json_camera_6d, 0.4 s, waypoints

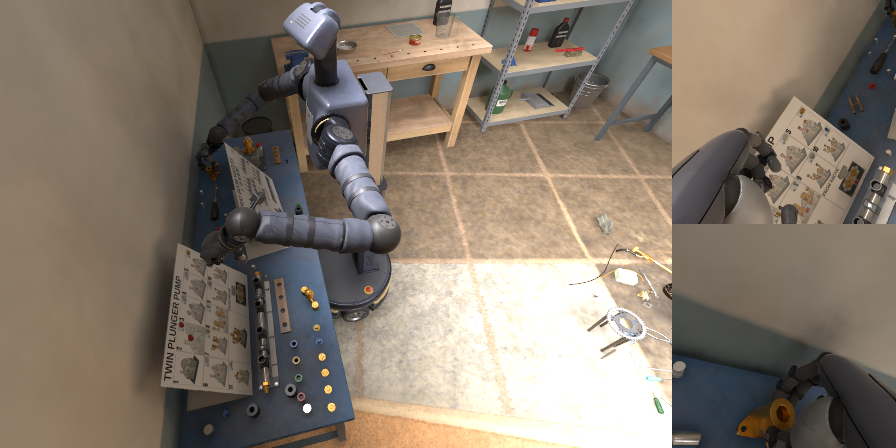R -610 -266 1546, 4 63 77, -98 -13 16, 23, tips 15 27 124, 25 65 126, 5 66 125, -10 40 59, -21 40 54. L -283 92 851, 3 63 77, 96 19 -20, 23, tips 17 -21 106, 16 -73 108, 6 -44 74, -10 -40 66, -21 -39 60. Base. Camera 1860, -4 -63 -77
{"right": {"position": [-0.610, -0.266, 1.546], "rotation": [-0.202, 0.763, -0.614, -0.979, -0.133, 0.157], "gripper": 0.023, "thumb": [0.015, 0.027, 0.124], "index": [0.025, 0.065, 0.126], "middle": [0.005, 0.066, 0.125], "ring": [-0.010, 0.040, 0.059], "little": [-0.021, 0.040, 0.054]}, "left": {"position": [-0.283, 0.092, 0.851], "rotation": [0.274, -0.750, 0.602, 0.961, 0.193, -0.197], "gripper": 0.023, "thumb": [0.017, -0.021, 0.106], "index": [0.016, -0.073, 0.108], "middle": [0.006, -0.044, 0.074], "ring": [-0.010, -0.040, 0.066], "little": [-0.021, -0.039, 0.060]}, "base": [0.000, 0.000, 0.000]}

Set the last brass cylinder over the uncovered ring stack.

{"right": {"position": [-0.610, -0.270, 1.542], "rotation": [-0.202, 0.764, -0.613, -0.979, -0.132, 0.157], "gripper": 0.009, "thumb": [0.018, 0.057, 0.113], "index": [0.022, 0.049, 0.121], "middle": [0.006, 0.052, 0.119], "ring": [-0.010, 0.041, 0.057], "little": [-0.021, 0.041, 0.052]}, "left": {"position": [-0.283, 0.092, 0.851], "rotation": [0.274, -0.750, 0.602, 0.961, 0.193, -0.197], "gripper": 0.023, "thumb": [0.017, -0.021, 0.106], "index": [0.016, -0.073, 0.108], "middle": [0.006, -0.044, 0.074], "ring": [-0.010, -0.040, 0.066], "little": [-0.021, -0.039, 0.060]}, "base": [0.000, 0.000, 0.001]}
